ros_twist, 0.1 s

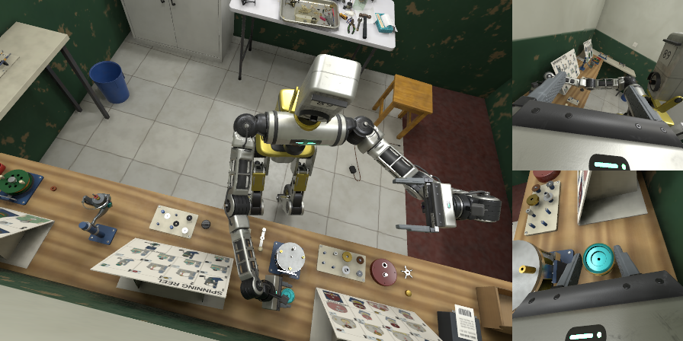R 622 -51 71, 13 72 -68, 98 -17 0, 58. L 415 166 546, -11 -98 -15, -98 8 19, 110. Base. Camera 625 -291 1161, -44 11 -89, 4 99 11

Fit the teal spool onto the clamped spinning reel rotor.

right_twist: {linear: {x: -0.028, y: 0.008, z: 0.118}, angular: {x: 0.00, y: -0.01, z: -0.08}}
right_gripper: {position: 0.051}
left_twist: {linear: {x: 0.000, y: 0.000, z: 0.000}, angular: {x: 0.00, y: 0.00, z: 0.00}}
left_gripper: {position: 0.110}
cmd_vel: {linear: {x: 0.000, y: 0.000}, angular: {z: 0.00}}
